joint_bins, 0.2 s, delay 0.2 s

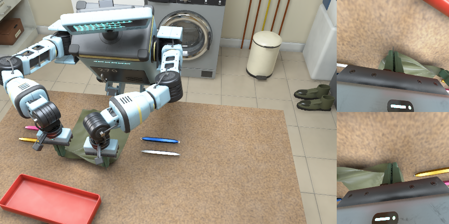R joints 137 21 -99 76 102 -88 -126, 605 -111 41, 0 0 -100, -1 -100 0, 2. L joints 136 10 -100 60 104 -89 -131, 635 70 42, -1 0 -100, 0 -100 0, 2. Torso joints 277. Base. Camera 1291 380 995, -71 -8 -70, -12 99 1

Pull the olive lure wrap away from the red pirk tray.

124 123 128 115 126 129 121 5 124 121 128 111 126 128 118 12 128 128 128 128
